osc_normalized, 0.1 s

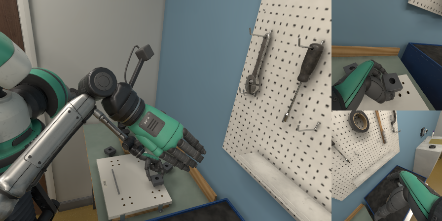R 535 -109 575, 34 66 -67, 82 -56 -13, 96, tips 15 -12 123, 21 106 124, 4 106 125, -13 107 122, -28 104 102. L 477 335 49, 34 -65 -68, -88 -47 0, 32, tips 14 -14 124, 15 -77 125, 6 -45 63, -10 -43 56, -22 -42 51. Base. Camera 510 -544 852, -3 90 -44, 99 8 11

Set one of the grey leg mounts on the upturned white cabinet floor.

[0.000, 0.000, 0.000, 0.000, 0.000, 0.000, -1.00, 0.000, 0.000, 0.000, 0.000, 0.000, 0.000, 0.000, 0.000, 0.000, 0.000, 0.000, 0.000, 0.000, 0.000, 0.000, 0.030, -0.074, -0.028, -0.008, 0.011, -0.001, 0.65, 0.000, 0.000, 0.000, 0.000, 0.000, 0.000, 0.000, 0.000, 0.000, 0.000, 0.000, 0.000, 0.000, 0.000, 0.000, 0.000, 0.000, 0.000]
